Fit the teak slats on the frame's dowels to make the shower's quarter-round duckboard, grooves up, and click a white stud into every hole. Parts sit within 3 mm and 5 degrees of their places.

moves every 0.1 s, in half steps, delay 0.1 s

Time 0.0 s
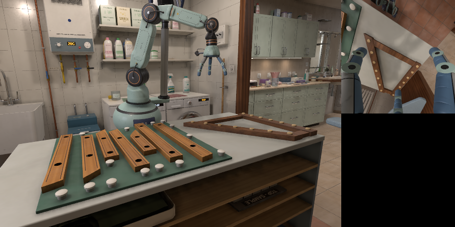C512 R557506537499600500590501544142t500418647i571541647m429541647e476419557

hold
R500492500
R502476498e500478500
R503462496498500500500e502456502
R503458494e504444503
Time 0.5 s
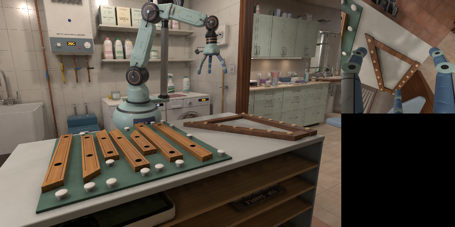C512 R557502537500600499590501544142t500418647i571541647m429541647e476418557

R500472498e506452503
R499484504502500500500e504470501
R497498506
R497504506502500500500
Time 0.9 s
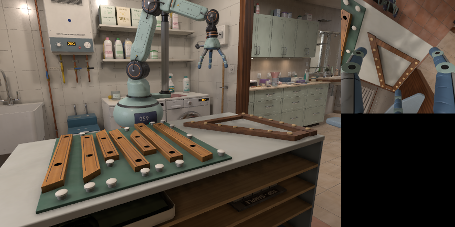C512 R557496536499600500590501544142t500418647i571541647m429541647e477408558

hold
hold
hold
R490512478t500512500i490494500m510494500
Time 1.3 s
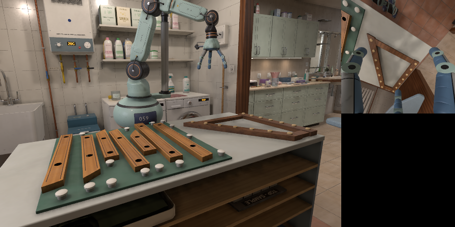C512 R557497537499600500590501544142t500418647i571541647m429541647e477408558

R476524461
R463536441t500511500i491495500m509495500
R456544426t500507499i491495499m509495499
R451550415t500506500i491495500m509495500
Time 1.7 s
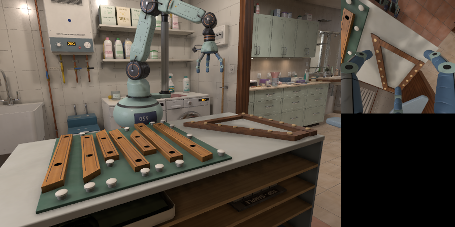C512 R551503527499600501590500544123t500431647i560535647m440535647e475408556

R451550417t500505500i491495500m509495500
R451550419498502502500t500506500i490494500m510494500
R449550416t500507500i490494500m510494500
R449550416t500508500i490494500m510494500
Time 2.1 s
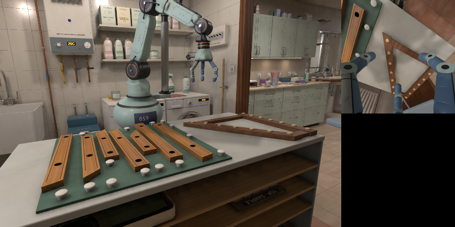C512 R540514509499600501590500543100t500438647i549528647m451528647e475409550

R451550417t500508500i496498500m504498500
R451550417t500508500i496498500m504498500
R451550417t500508500i496498500m504498500
R451550417t500508500
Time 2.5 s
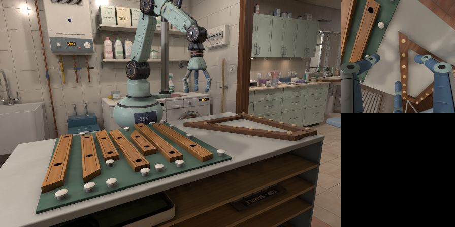C512 R529525491499600501590500543083t500448647i542524647m458524647e477413541

R451550419498502500500t500511498i482490496m518490496
R451550417t500503500i499500500m501500500
R451548419
R451550419i508504501m492504501
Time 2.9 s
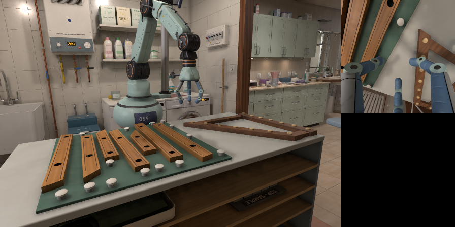C512 R519536473500600501591500542064t500457646i533519646m467519646e478418529

R452552421
R456560426
R462564435
R472558451
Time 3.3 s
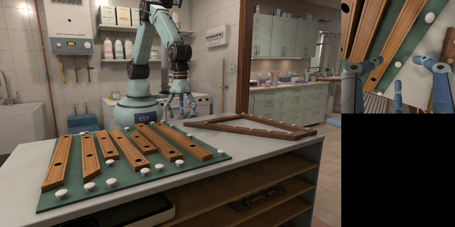C512 R508548457500600501591500542074t500455647i539522646m461522646e478427516

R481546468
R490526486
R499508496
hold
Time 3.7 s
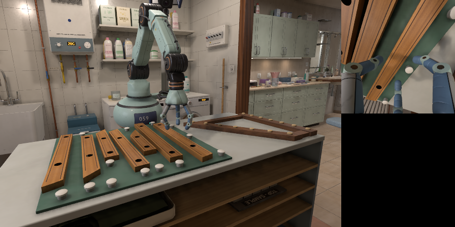C512 R505556451500600501591500542074t500455647i539522646m461522646e478434508

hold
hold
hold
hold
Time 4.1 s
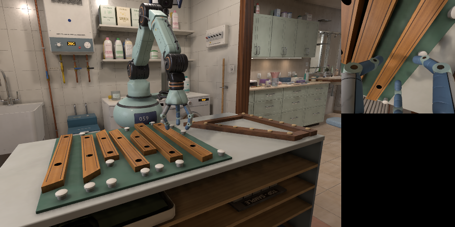C512 R505556451500600500591500542074t500455647i539522646m461522646e478434508

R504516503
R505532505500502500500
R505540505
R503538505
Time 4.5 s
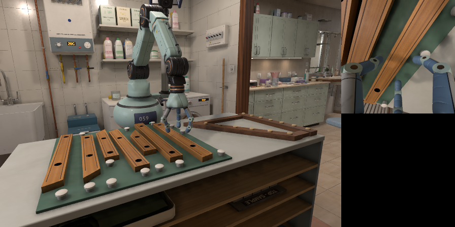C512 R506561451500600500591500542074t500455647i539522646m461522646e479435507

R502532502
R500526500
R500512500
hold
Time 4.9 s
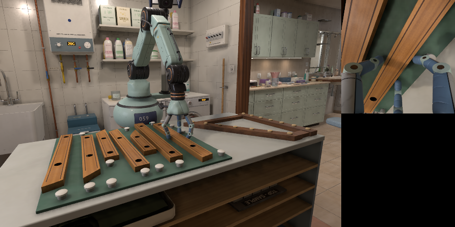C512 R506567452500600500591500541074t500455647i539522646m461522646e480440504

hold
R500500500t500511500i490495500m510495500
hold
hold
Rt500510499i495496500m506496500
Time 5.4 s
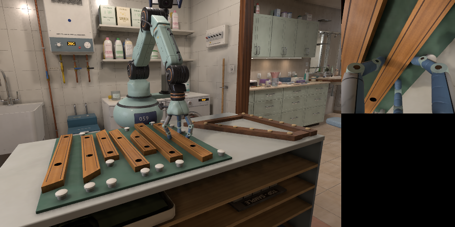C512 R506567452500600500591500541062t500461647i533520647m467520647e480439504

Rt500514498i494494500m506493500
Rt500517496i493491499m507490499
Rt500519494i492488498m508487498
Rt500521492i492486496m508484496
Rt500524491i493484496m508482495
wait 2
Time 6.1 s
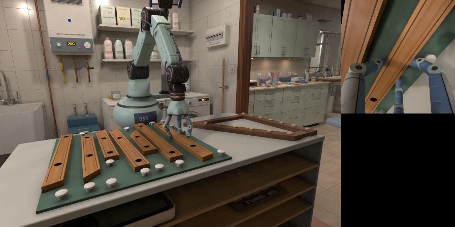C512 R506567452500600500591500542055t500463647i529519647m471519647e480439504

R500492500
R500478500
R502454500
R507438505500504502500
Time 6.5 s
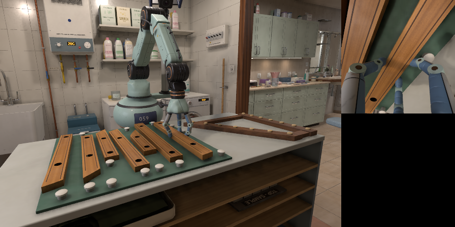C512 R506562452500600500591500541055t500463647i529519647m471519647e479437506

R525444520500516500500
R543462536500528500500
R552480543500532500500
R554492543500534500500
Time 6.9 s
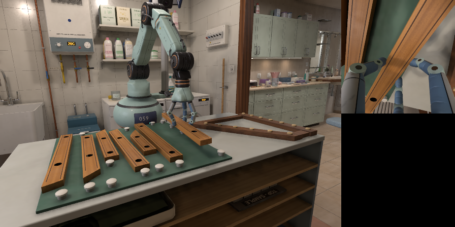C512 R512554457499600500596501528055t500463647i529519647m471519647e480432511

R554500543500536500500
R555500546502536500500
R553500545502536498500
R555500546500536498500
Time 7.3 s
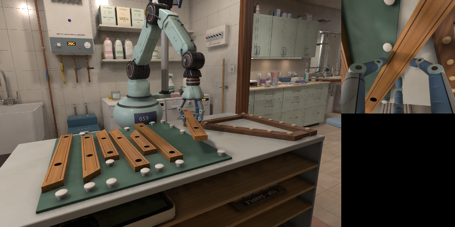C512 R524554467499600500600501502055t500463647i529519647m471519647e486431516

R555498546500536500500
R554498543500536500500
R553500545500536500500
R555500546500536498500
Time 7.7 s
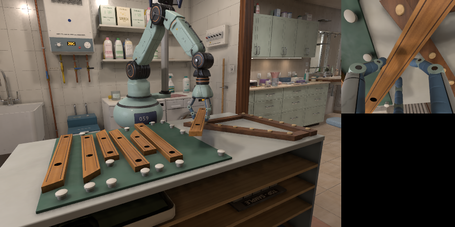C512 R536554476499600500597501474055t500463647i529519647m471519647e492431521

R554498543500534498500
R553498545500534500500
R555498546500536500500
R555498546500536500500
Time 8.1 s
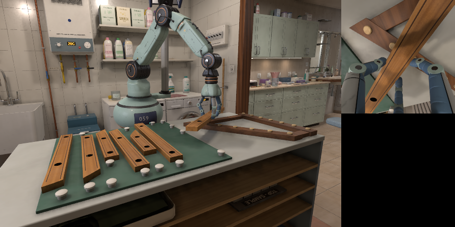C512 R549554487499600500585501447055t500463647i529519647m471519647e499432526

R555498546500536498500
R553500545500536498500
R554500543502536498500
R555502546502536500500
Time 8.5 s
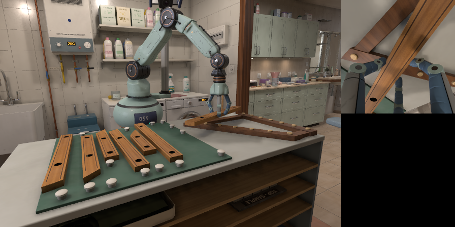C512 R561554497499600500567501426055t500463647i529519647m471519647e505434531

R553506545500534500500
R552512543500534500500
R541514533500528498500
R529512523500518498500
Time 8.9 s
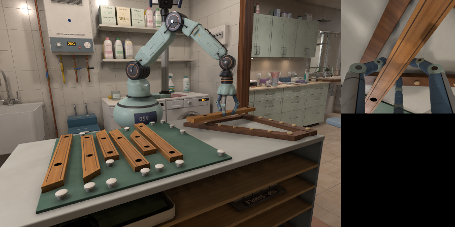C512 R571556505499600500549501413055t500463647i529519647m471519647e510437534

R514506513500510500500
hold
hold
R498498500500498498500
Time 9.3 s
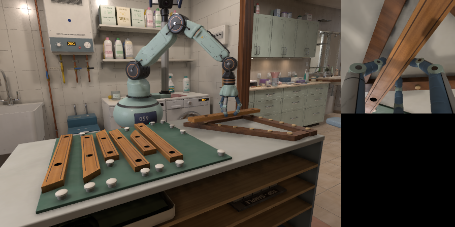C512 R574558508499600500543500410055t500463647i529519647m471519647e513439535

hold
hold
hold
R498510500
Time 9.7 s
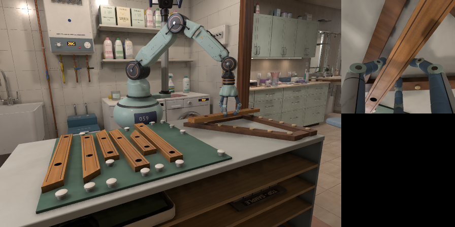C512 R574558508500600500544500410055t500463647i529519647m471519647e513439535

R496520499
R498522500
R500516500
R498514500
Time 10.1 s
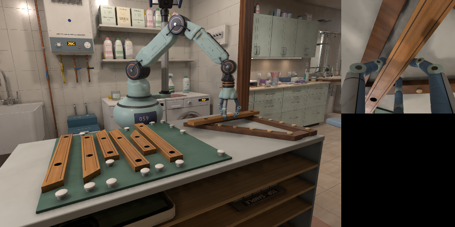C512 R573562508500600500544500410055t500463647i529519647m471519647e514441534

R498512500
R500508500
hold
hold
hold
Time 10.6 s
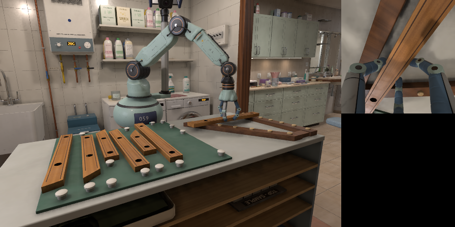C512 R573564508500600500544500410056t500462647i529520647m471520647e515442534

hold
Rt500502500i500499500m500499500
Rt500501500i499500500m501500500
Rt500498500i502501500m498501500
Rt500497500i504501500m496501500
Rt500492499i510504499m490504499
Rt500492499i510503499m490503499
Rt500497499i506501499m494501499
Rt500501500i502499500m498499500
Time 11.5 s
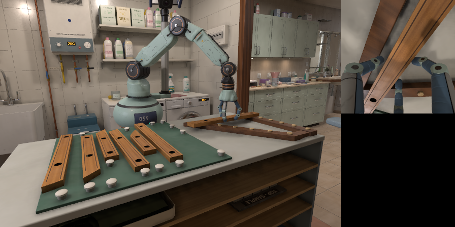C512 R573564508500600500544500410072t500455647i537523647m463523647e515442534

Rt500503500i499499500m501499500
Ri499499500m501499500
R500488500
R498464500
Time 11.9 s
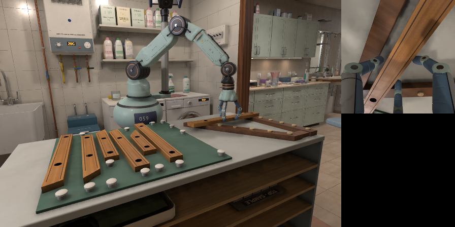C512 R573563508500600500544500410072t500456647i538522647m462522647e514442534

R480450488500494500500
R450454473500488502500
R424466459500482502500
R413486451500478500500
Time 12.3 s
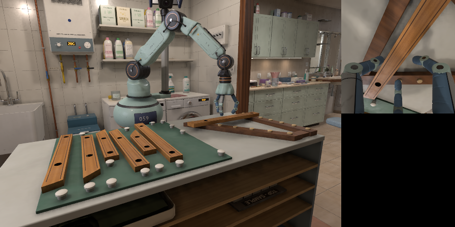C512 R566554504499600500549500413072t500456647i538522647m462522647e509435534

R405496448500476500500
R405500448500474502500
R405500448500474502500
R405500448500476502500
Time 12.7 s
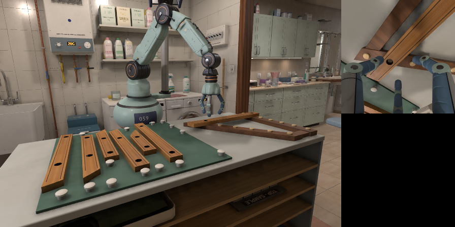C512 R543553491500600500567500425072t500456647i538522647m462522647e495428528

R403500447500476502500
R403500447500476502500
R403500447500476502500
R403498447500474502500
